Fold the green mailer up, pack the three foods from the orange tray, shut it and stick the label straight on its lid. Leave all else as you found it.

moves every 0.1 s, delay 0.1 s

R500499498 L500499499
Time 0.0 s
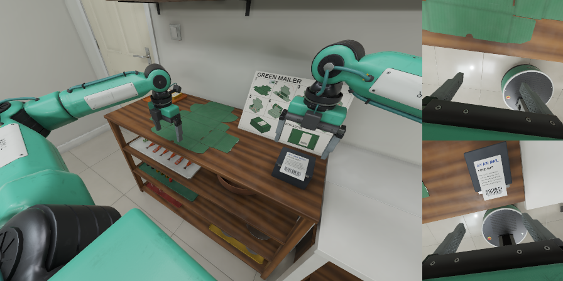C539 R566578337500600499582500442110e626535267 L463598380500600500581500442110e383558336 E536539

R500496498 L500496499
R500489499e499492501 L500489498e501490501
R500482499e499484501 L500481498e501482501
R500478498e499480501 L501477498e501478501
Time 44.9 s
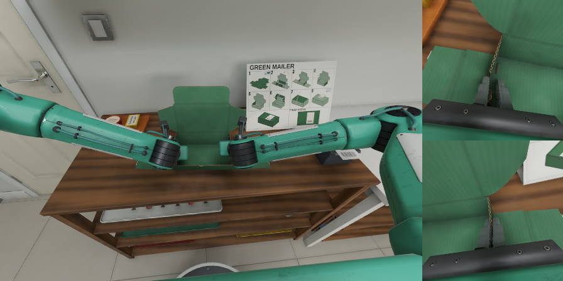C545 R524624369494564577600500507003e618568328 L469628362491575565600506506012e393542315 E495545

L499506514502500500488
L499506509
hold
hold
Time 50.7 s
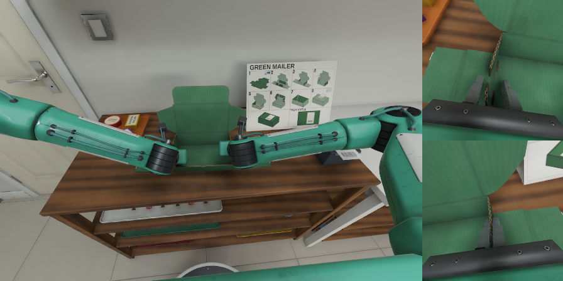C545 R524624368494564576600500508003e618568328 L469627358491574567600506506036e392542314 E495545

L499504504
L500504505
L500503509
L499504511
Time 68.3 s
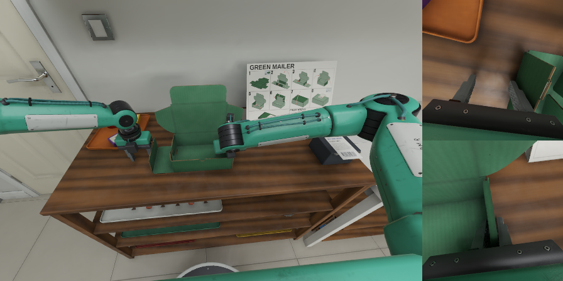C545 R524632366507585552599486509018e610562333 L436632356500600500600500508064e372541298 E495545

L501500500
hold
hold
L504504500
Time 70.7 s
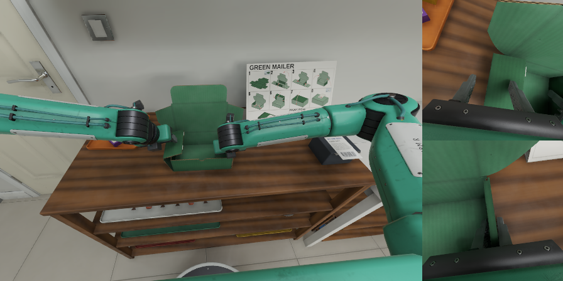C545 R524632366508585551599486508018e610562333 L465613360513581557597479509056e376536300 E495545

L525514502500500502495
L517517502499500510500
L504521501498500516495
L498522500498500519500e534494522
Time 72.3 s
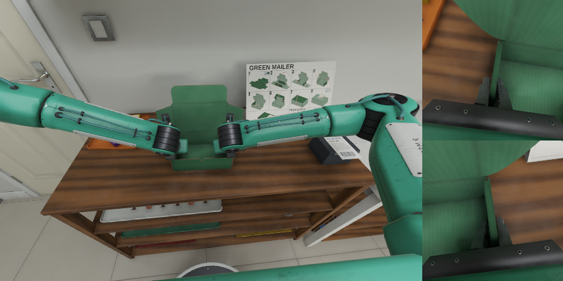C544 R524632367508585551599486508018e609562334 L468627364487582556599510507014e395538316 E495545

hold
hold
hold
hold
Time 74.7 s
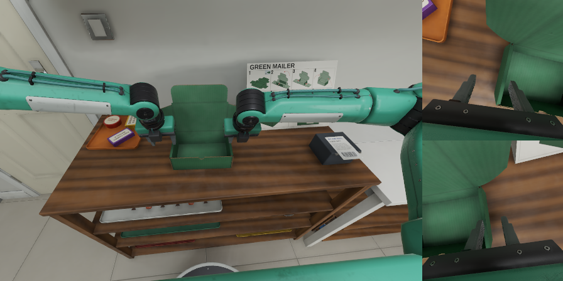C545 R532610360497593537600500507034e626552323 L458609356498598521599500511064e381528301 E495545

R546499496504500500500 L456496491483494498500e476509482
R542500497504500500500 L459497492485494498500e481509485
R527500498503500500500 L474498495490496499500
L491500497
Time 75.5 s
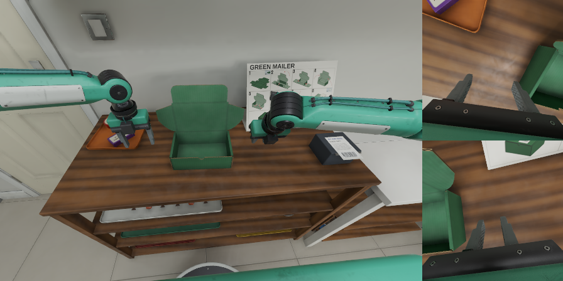C545 R549610359497591542600500507031e640554310 L442608353500600500598500519077e373531294 E495545

hold
hold
L499500499
hold
hold
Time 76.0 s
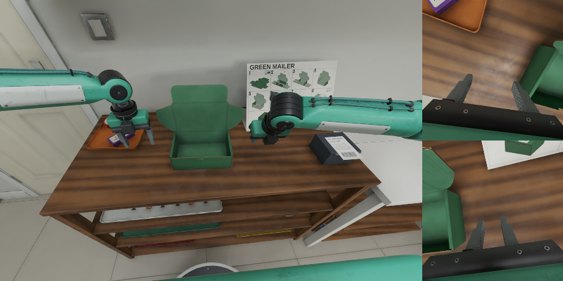C545 R549610359497591542600500507031e640554310 L441608353500600500598500519077e372531294 E495545

hold
B500504498
B501517492
B502531485
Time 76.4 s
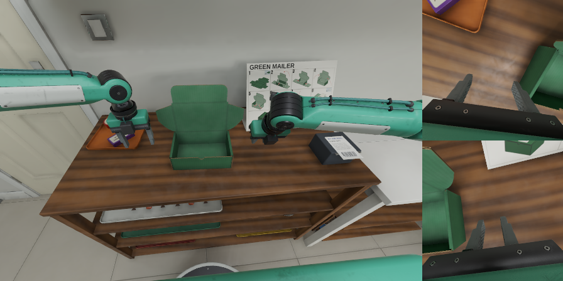C545 R548611359496591542600501507031e639554310 L441608353500600500598500519077e371531294 E495545

B502538482
B501532485
B500517492
hold
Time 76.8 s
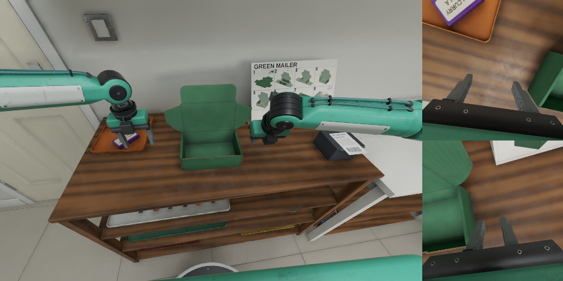C545 R550610359497591542600500507031e643554311 L442608353501600500598499519077e375531294 E495545

L507497499
hold
hold
hold
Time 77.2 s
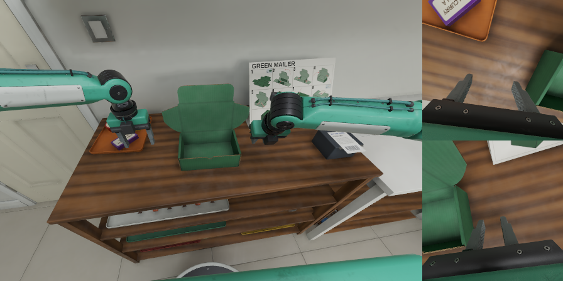C545 R549611359497591542600500507031e640554310 L441608353500600500598500519077e372531294 E495545

hold
hold
hold
hold
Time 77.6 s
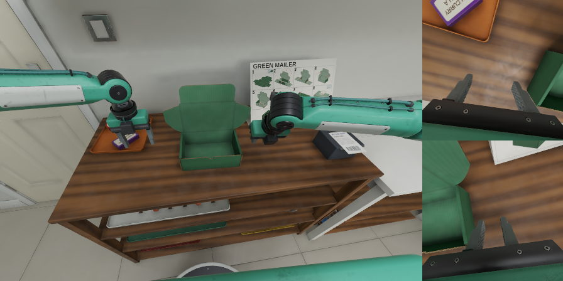C545 R549611359497591542600500507031e640554310 L441608353500600500598500519077e372531294 E495545

L493504519
L487509538
L481511546e512511517
L477509545e512511516
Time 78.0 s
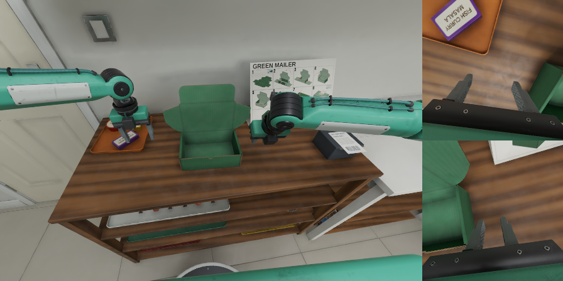C545 R549611359497591542600500507031e640554310 L436611366500600499598500519077e376534298 E495545

L475507544501501500500e513511516
L475508544e515512517
L475508545
L475508544
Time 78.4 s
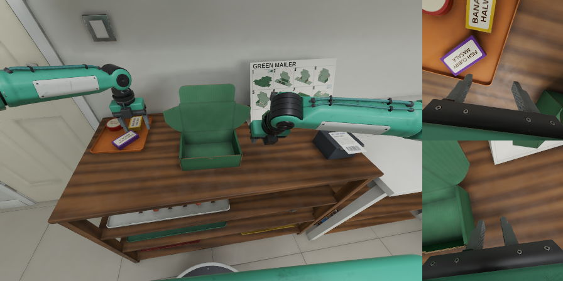C545 R549610359497591542600500507031e641554310 L426615385501600499598500518077e381539305 E495545

L475508543
L474508545
L474508545e535520527
L477507542
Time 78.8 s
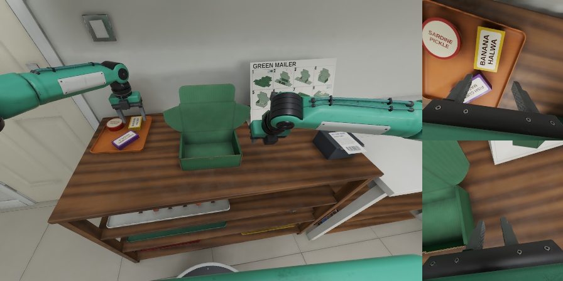C545 R549610359497591542600500507031e641554310 L415618404501600499598499518077e392547315 E495545

L486503525
L495501507
hold
hold
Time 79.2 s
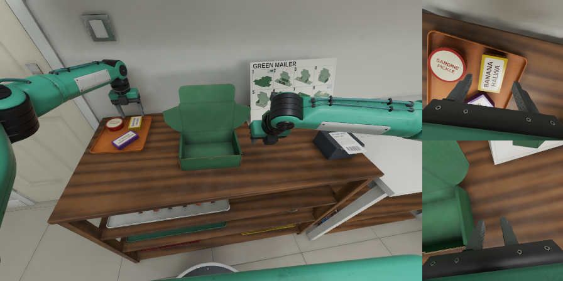C545 R549611359497591542600500507031e641554310 L411620410501600500598500518077e398551318 E495545

L500510498
L500521498
L499527497
L499524498
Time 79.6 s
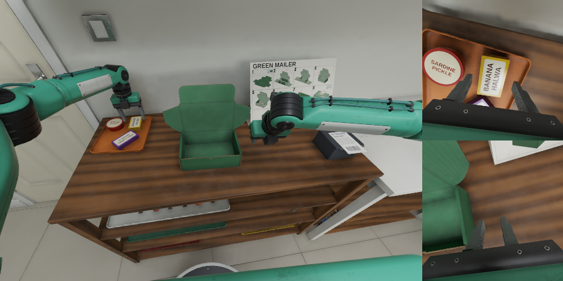C545 R549611359497591542600500507031e641554310 L411627410500600500598500518077e397554319 E495545

L500516498
L501507499
hold
L500500499
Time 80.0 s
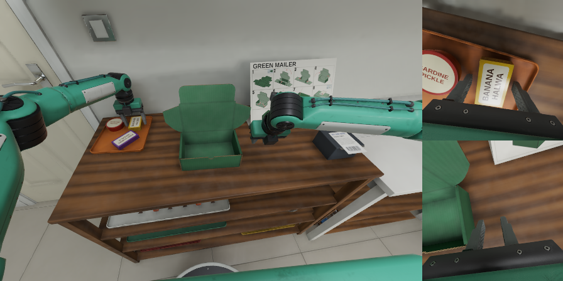C545 R549611359497591542600500507031e641554310 L411632410500600500598500518077e398557319 E495545

L500499499500500500474
hold
hold
hold
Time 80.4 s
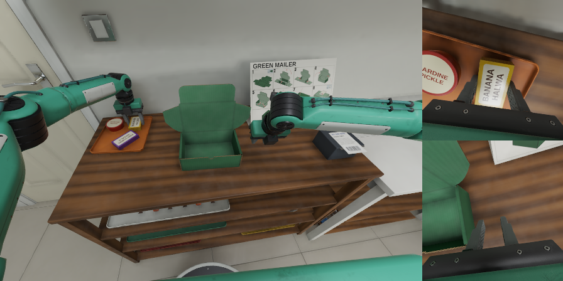C545 R549611359497591542600500507031e641554310 L411632410500600500598500518054e398557319 E495545

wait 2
L500495498
L500479498e502489500
L499465499e503481500
L500471499e503488499
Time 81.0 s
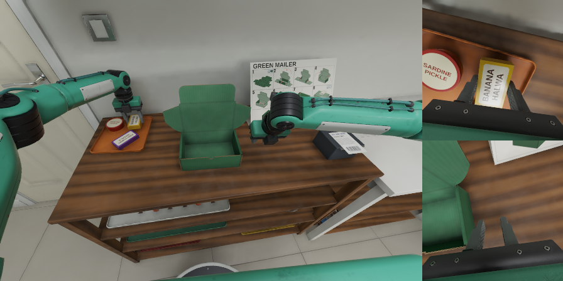C545 R549611359497591542600500507031e641554310 L411625410500600500598500518054e397552318 E495545

L501488498e503499500
Le505501502
hold
hold
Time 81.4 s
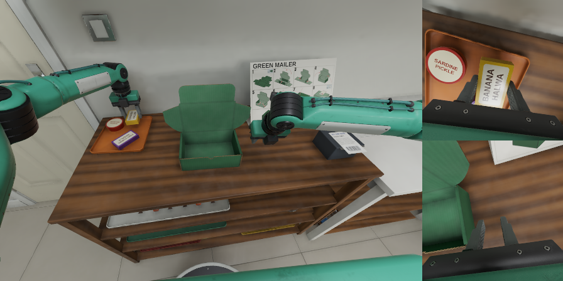C545 R549610359497591542600500507031e641553310 L411622410500600500598500518054e397551318 E495545

hold
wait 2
L499499498
hold
hold
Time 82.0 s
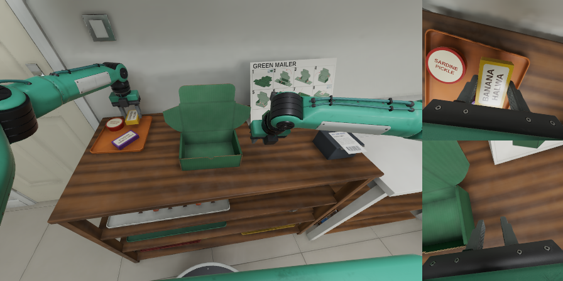C545 R549610359497591542600500507031e641553310 L411622409500600500598500518054e397551318 E495545

L500498499
hold
L506496488
L517492469
L524488454
L526486449
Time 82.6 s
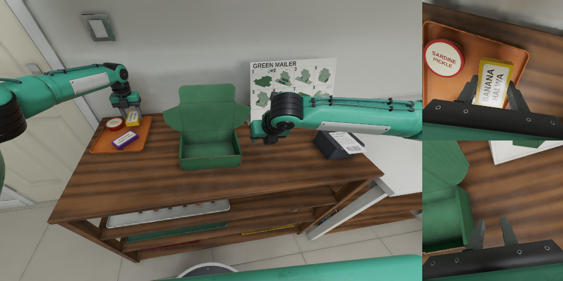C545 R549610359497591542600500507031e641553310 L415620402500600500598500518054e388545311 E495545

L527487450e477482479
L527487451e482484482
L527487451e484485482
L527487450e487488485
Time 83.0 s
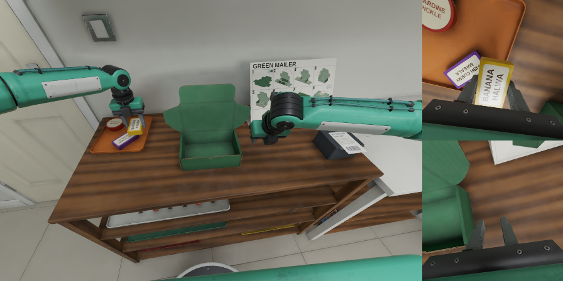C545 R549610359497591542600500507031e641554310 L425616384500600500598500518054e380540305 E495545

L528488452e491488488
L531488454e496488492
L538490463e506489501
L546493476499501500500e518492513
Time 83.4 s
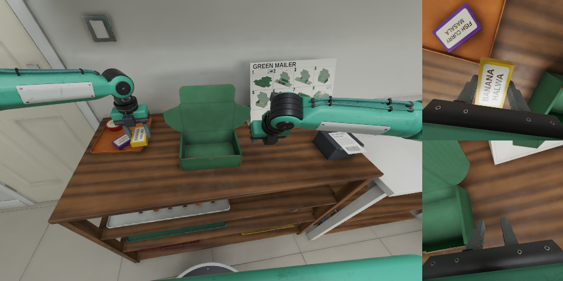C545 R549611359497591542600500507031e641554310 L440611362500600501598500518054e377533299 E495545

L553496488499502500500e529493523
L556497497500502500500e536495528
L556498503500502500500e541497529
L555499504e542499527
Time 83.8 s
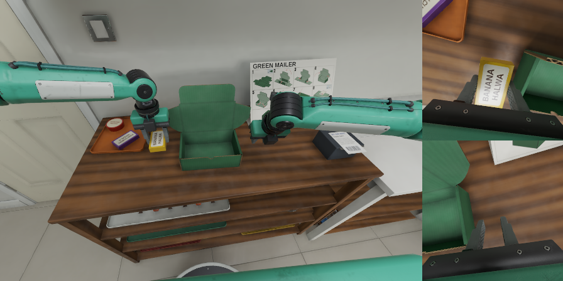C545 R549611359497591542600500507031e640554310 L462609359499600500599501516054e390530309 E495545

L556499504500502499500e544501525
L554498504501502499500e544501522
L554499505501502499500e547503521
L555499505e548504519
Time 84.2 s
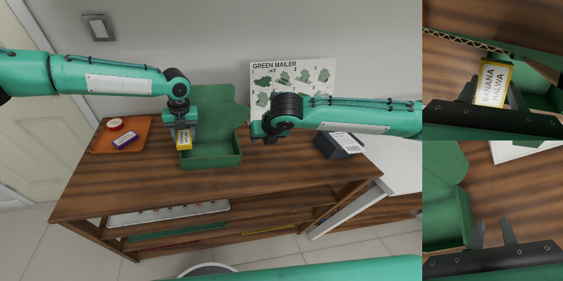C545 R549611359497591542600500507031e640554310 L486609361500600500599500513054e410529319 E495545

L555499504500502500500e550506517
L554498504e550507514
L547508503501502500500e545512512
L533525502e533519510
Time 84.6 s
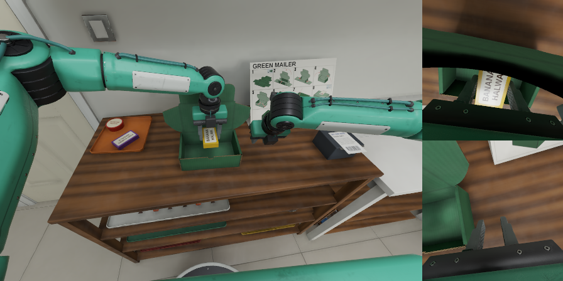C545 R549611359497591542600500507031e640554310 L509609364500600500599500511054e430532325 E495545

L517541501e521526509
L505550500500500499500e512530508
L499543500e506524505
L498525499e503516503
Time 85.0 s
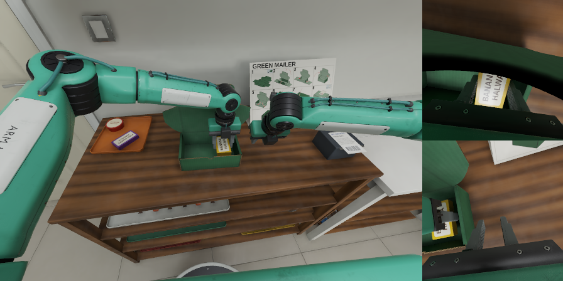C545 R549611359497591542600500507031e640554310 L516628364500600499600500510054e436543328 E495545

L499509498
hold
L499500499
hold
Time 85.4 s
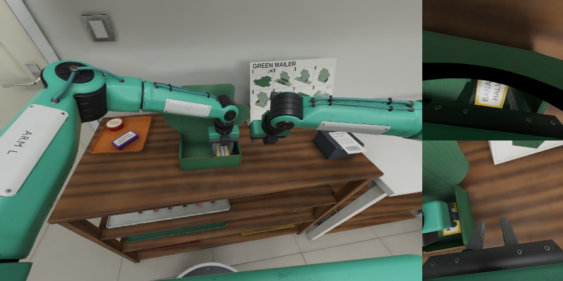C545 R549610359497591542600500507031e640554310 L516632364500600500600500510054e437544329 E495545

hold
L499500499500500500513
hold
hold
hold
